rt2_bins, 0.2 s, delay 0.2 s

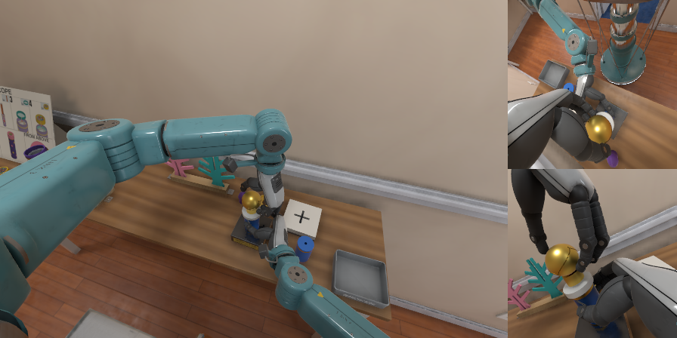R 457 132 866, 31 87 -37, 94 -34 0, 35, tips 17 23 124, 21 72 125, 4 72 124. L 457 133 960, 22 56 -80, 29 75 60, 56, tips 15 -11 124, 21 -83 126, 4 -83 125. Base. Camera 126 25 1422, 67 22 -71, 31 -95 0

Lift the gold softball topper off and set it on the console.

0 128 128 128 128 128 128 202 128 128 128 128 128 128 128 128 128 128 129 128 127 129 38 104 128 128 128 128 128 128 128 128 128 128 128 128
